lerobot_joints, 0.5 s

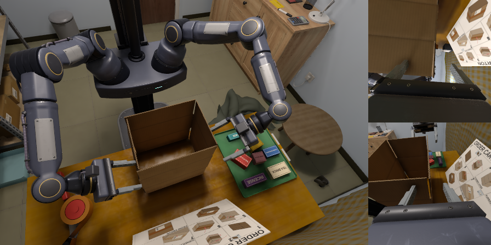R joints 8 56 -8 53 46 85 67, 626 -142 294, -1 87 -50, 100 1 0, 70. L joints 29 57 35 57 11 76 80, 611 165 294, 1 -87 -50, 100 1 0, 110. Torso joints 564. Base. Camera 838 -96 918, -47 23 -85, 34 94 7
{"right_j1.pos": 7.7, "right_j2.pos": 56.5, "right_j3.pos": -8.2, "right_j4.pos": 52.8, "right_j5.pos": 45.8, "right_j6.pos": 84.9, "right_j7.pos": 66.5, "right_grip.pos": 63, "left_j1.pos": 29.3, "left_j2.pos": 57.3, "left_j3.pos": 35.3, "left_j4.pos": 57.4, "left_j5.pos": 10.9, "left_j6.pos": 76.1, "left_j7.pos": 80.2, "left_grip.pos": 100, "t1.pos": 564.3, "forward.pos": 0.0, "left.pos": 0.0, "turn_left.pos": 0.0}

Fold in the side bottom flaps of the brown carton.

{"right_j1.pos": 4.9, "right_j2.pos": 59.9, "right_j3.pos": -6.9, "right_j4.pos": 57.2, "right_j5.pos": 46.9, "right_j6.pos": 77.0, "right_j7.pos": 63.8, "right_grip.pos": 63, "left_j1.pos": 27.1, "left_j2.pos": 61.8, "left_j3.pos": 36.1, "left_j4.pos": 61.9, "left_j5.pos": 9.3, "left_j6.pos": 66.8, "left_j7.pos": 79.6, "left_grip.pos": 100, "t1.pos": 563.9, "forward.pos": 0.0, "left.pos": 0.0, "turn_left.pos": 0.0}
